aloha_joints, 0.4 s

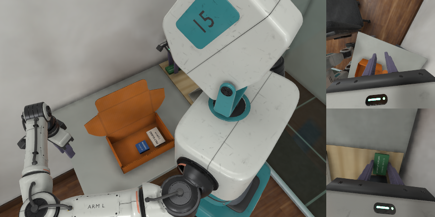R joints 69 41 -92 44 -90 68 -62, 557 -437 766, 0 0 -100, 91 -43 0, 50. L joints 90 46 -92 84 90 -88 -46, 527 285 961, 0 0 -100, 99 11 0, 31. Torso joints 404. Base. Camera -41 384 1847, 37 -43 -82, -80 -60 -4
[1.575, 0.810, -1.605, 1.469, 1.574, -1.543, -0.798, 0.24, 1.199, 0.723, -1.599, 0.775, -1.575, 1.180, -1.074, 0.39, 0.404, 0.000, 0.000, 0.000]

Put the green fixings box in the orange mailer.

[1.575, 0.812, -1.605, 1.473, 1.574, -1.543, -0.797, 0.24, 1.250, 0.772, -1.649, 0.874, -1.558, 1.192, -1.031, 0.30, 0.404, 0.000, 0.000, 0.000]
